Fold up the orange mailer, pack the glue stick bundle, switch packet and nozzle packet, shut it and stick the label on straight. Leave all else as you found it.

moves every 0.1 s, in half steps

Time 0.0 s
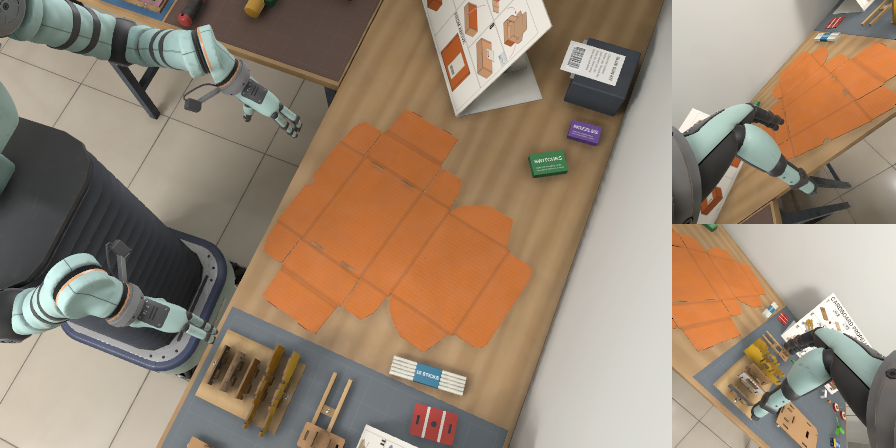C570 R417746296500600500594500465081t513490603i518589604m503590605e338749301 L446758393500600500406500535081t513510603i518411604m503410605e371748438

R498498498 L498496498
E510501
E534502
E568504
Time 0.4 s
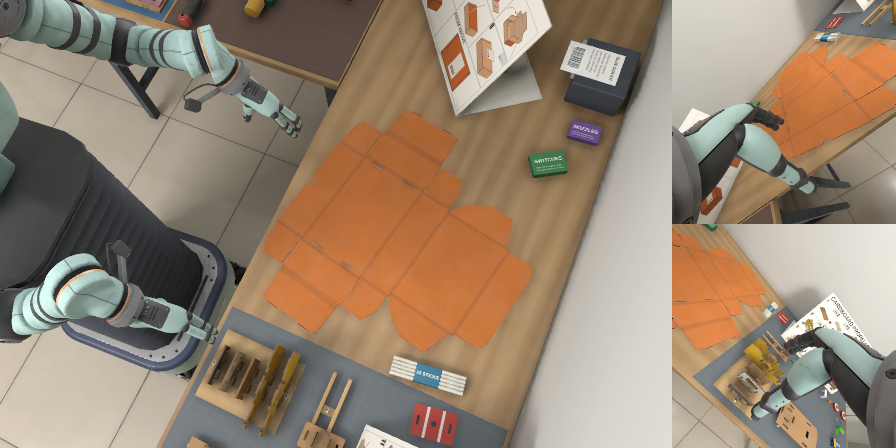C570 R417746296500600500594500465081t513490603i518589604m503590605e339749301 L446758393500600500406500535081t513510603i518411604m503410605e371748438

E598506
E614507
E614507
E595506
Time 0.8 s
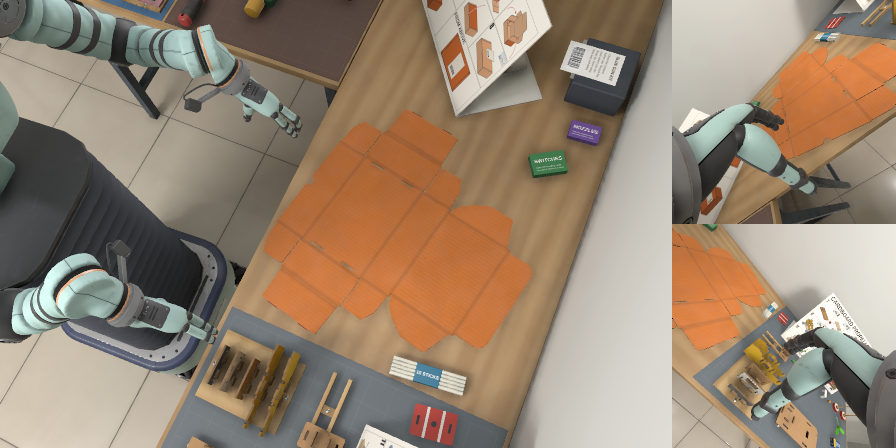C570 R417746296500600500594500465081t513490603i518589604m503590605e339749301 L446758393500600500406500535081t513510603i518411604m503410605e371748438

E563504
hold
hold
hold
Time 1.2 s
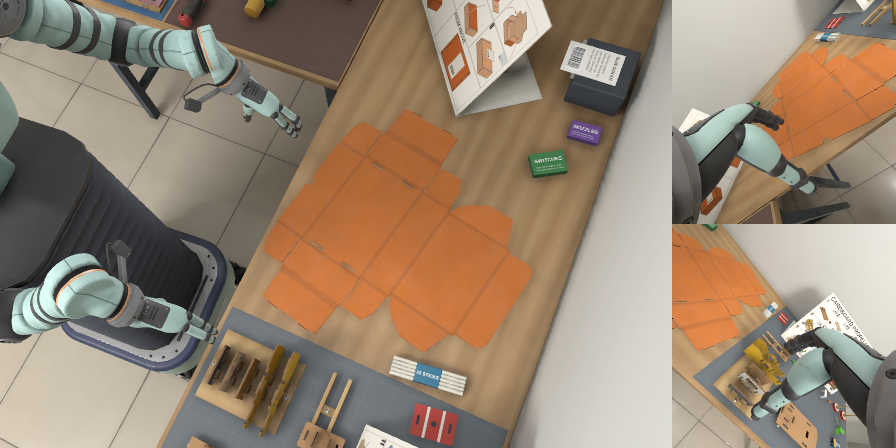C570 R417746296500600500594500465081t513490603i518589604m503590605e339749301 L446758393500600500406500535081t513510603i518411604m503410605e371748438

hold
hold
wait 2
R497506501e502508470 L497506501e504500515
R498522499e506524431 L497524501e512506532
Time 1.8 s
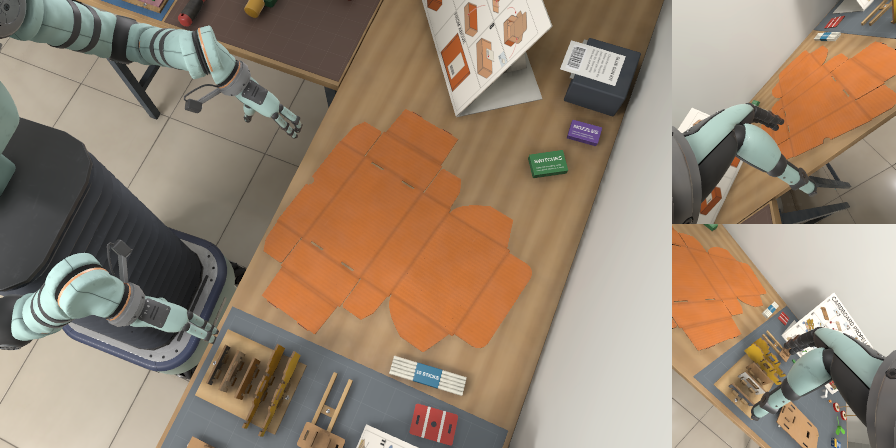C570 R417747296500600500594500465081t513490603i518589604m503590605e338750298 L446758393500600500406500535081t513510603i518411604m503410605e371748439

R498538496e510534412 L498538499e518516541
R499544497e512534409 L499542497e519518543
R498538499e519522409 L498536499e521512544
R496524499e521514424 L497524501e524502543
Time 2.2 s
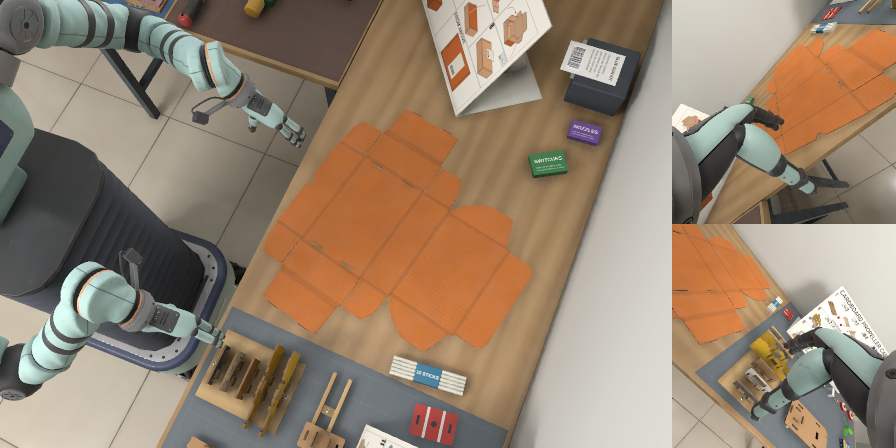C570 R417758296500600499594500465081t513490603i518589604m503590605e341756279 L446769393500600500406500535081t513510603i518411604m503410605e374751448

Re513504460 Le523484538
hold
hold
hold
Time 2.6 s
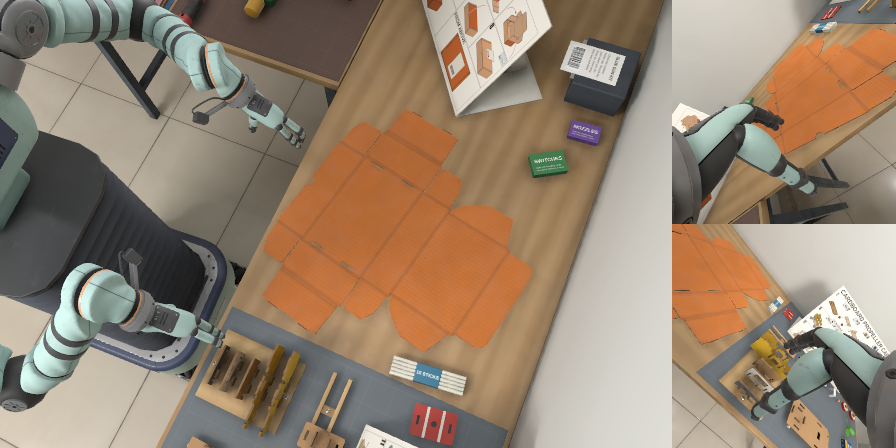C570 R416758296500600500594500465081t513490603i518589604m503590605e342757274 L446769393500600500406500535081t513510603i518411604m503410605e377749453

hold
R499498497
B501505499
B503516497
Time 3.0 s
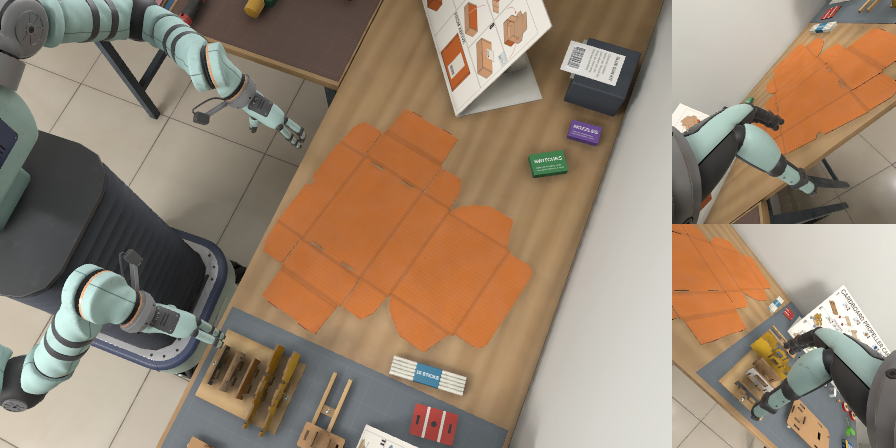C570 R417758296500600500594500465081t513490603i518589604m503590605e343757274 L447769394500600500406500535081t513510603i518411604m503410605e378749454

B506528495
L503502509 B508538493
B510547491
B512555490
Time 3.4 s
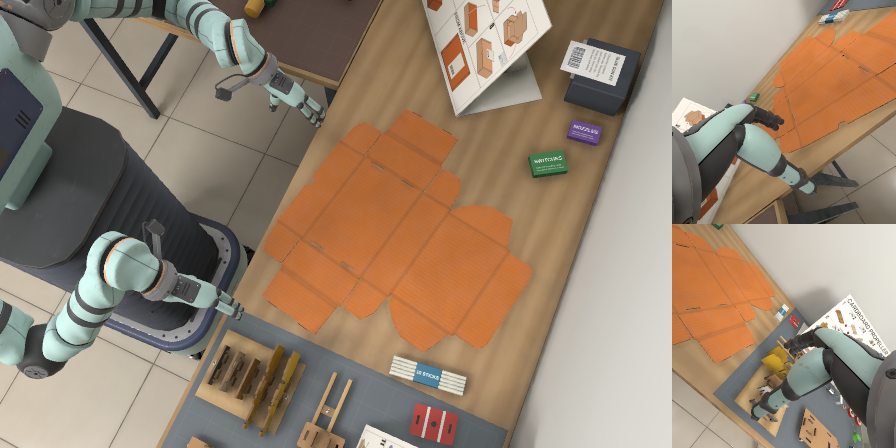C570 R426758310500600500593500463081t513490603i518589604m503590605e350757288 L458769407500600500407500537081t513510603i518411604m503410605e388749466

B513559489
B514562488
B514562488
B513560489
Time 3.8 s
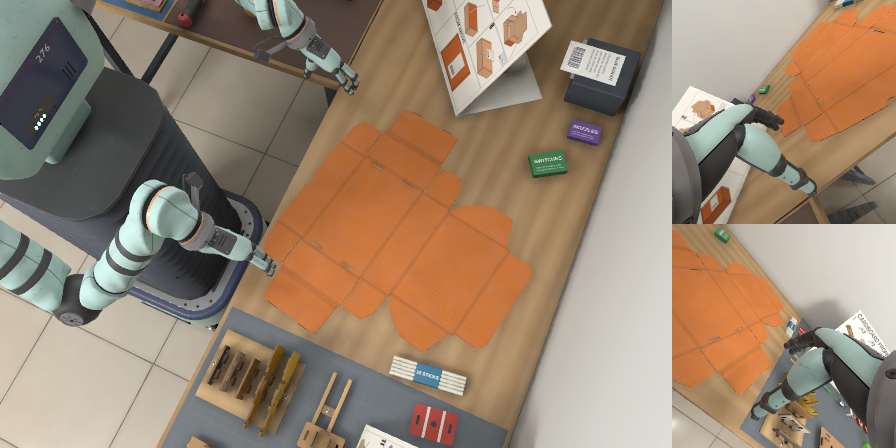C570 R439758330500600500591500460081t513490603i518589604m503590605e362757310 L475769425500600500409500540081t513510603i518411604m503410605e407749487

B512555490
B510548491
B508540493
B506529495
